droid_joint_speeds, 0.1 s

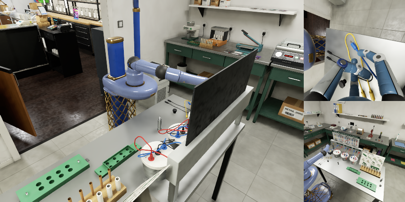R joints -164 -81 -110 58 -40 97 59, 525 167 60, -55 23 -80, 74 -30 -59, 26, tips 0 28 102, 15 9 147, -15 8 147. Torso joints 580. Base. Camera 1104 -984 794, -56 65 -51, 75 66 2

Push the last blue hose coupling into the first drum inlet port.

[0.29, 0.23, -0.22, 0.82, 0.32, -0.65, 0.40, 0.82, 0.000, 0.000, 0.000, 0.000, 0.000, 0.000, 0.000, 0.000, 0.000, -0.004, 0.000, 0.000, 0.00]
